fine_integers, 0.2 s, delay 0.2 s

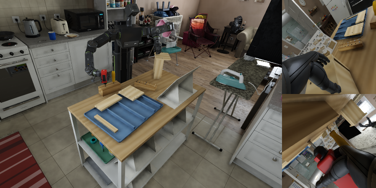R 623 -518 952, 100 -9 -1, 9 100 -1, 34, tips 14 -6 105, 19 43 100, 4 39 101, -13 42 100, -23 47 89. L 489 79 1065, 1 0 -100, -96 27 -1, 70, tips 13 2 104, 18 -80 105, 4 -81 105, -11 -81 102, -24 -82 89. Base. Camera 1744 -946 1646, -67 47 -57, 53 84 7
62262,-51764,95211,659,15766,-825,3442,1363,-595,10465,1892,4267,10012,369,3946,10088,-1257,4153,9968,-2291,4743,8933,48944,7859,106491,-18962,25007,-66,6988,1269,191,10430,1785,-8025,10545,362,-8089,10513,-1062,-8100,10226,-2378,-8156,8912,0,0,0

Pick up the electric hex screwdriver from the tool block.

62267,-51731,101204,755,15691,-742,1951,1188,2544,10648,1682,3107,9380,461,3145,9477,-854,3157,9324,-2025,4152,8651,48877,7911,106538,-18965,25010,-96,6969,1328,260,10413,1791,-8034,10544,367,-8095,10508,-1062,-8155,10231,-2374,-8145,8916,12,12,-1
